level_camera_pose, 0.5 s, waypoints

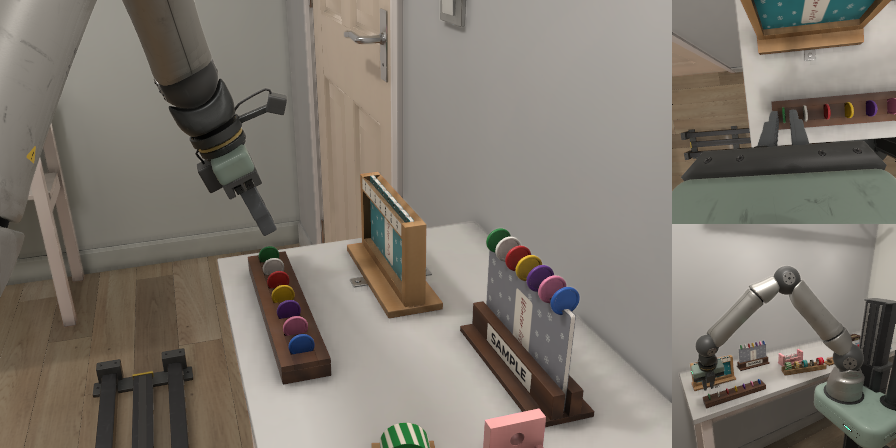R -113 387 873, 35 93 9, 24 0 -97, 15. Base. Camera 473, -2 41 91, 100 4 0
R472597468535593509524500403015 B500500500

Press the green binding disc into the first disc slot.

R472603469536593509524500403015
